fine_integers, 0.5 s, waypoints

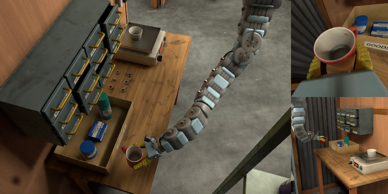R 771 -394 142, 46 -76 -47, -85 -52 0, 73. Base. Camera 1142 -219 1222, -55 -16 -82, -27 96 -1
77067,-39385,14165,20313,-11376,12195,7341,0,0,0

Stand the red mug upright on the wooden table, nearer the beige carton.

77099,-39489,9448,20303,-11377,12193,5954,-19,5,0
